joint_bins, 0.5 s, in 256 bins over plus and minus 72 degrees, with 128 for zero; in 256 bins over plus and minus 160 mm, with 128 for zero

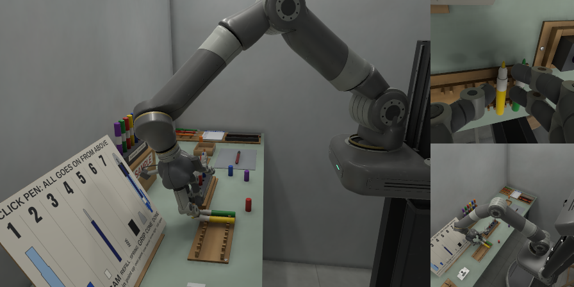R joints -18 45 7 89 -37 82 100, 544 162 73, -29 -27 -92, 1 -96 28, 16, tips 0 -21 176, 30 19 178, 0 19 179, -30 124 157. Torso joints 777. Base. Camera 365 950 522, 15 -94 -32, -99 -15 -1

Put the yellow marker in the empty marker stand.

129 131 128 129 130 122 130 28 128 128 128 128 128 128 128 128 128 128 128 128 128 128 128 128
